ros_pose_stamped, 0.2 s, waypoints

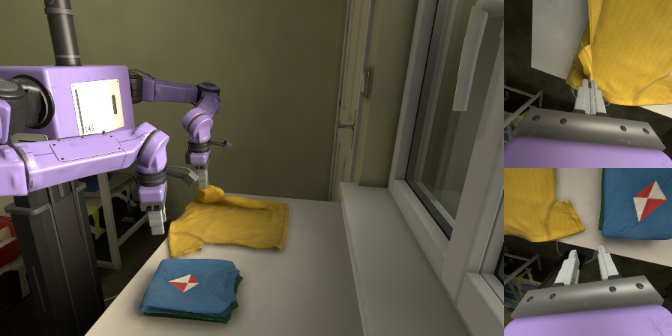R 375 -180 883, -6 16 -99, 34 -92 -17, 36. L 381 119 867, 0 12 -99, 15 -98 -12, 3. Base. Camera 723 -786 1258, -18 93 -33, 98 20 1
right_pose: {position: {x: 0.3751, y: -0.1802, z: 0.8826}, orientation: {x: -0.981, y: -0.175, z: 0.015, w: 0.083}}
right_gripper: {position: 0.0363}
left_pose: {position: {x: 0.3807, y: 0.1185, z: 0.8669}, orientation: {x: -0.995, y: -0.076, z: -0.004, w: 0.060}}
left_gripper: {position: 0.0034}
base: {forward: 0.0000, left: 0.0000, turn_left: 0.000}

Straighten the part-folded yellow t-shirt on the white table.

right_pose: {position: {x: 0.3752, y: -0.1802, z: 0.8828}, orientation: {x: -0.981, y: -0.175, z: 0.015, w: 0.084}}
left_pose: {position: {x: 0.3792, y: 0.0826, z: 0.8417}, orientation: {x: -0.983, y: -0.163, z: -0.016, w: 0.080}}
left_gripper: {position: 0.0002}
